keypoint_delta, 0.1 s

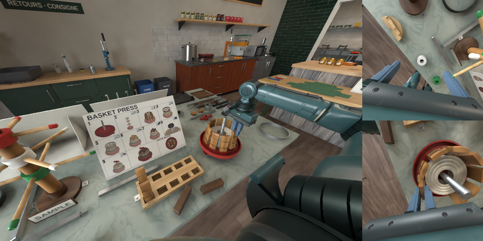R 258 366 439, 1 100 0, -51 0 86, 11. L -501 276 -24, 1 100 0, 29 0 96, 110. Base. Camera 530, 0 57 82, 100 0 0

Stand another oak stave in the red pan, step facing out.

R502505501495500509505500491
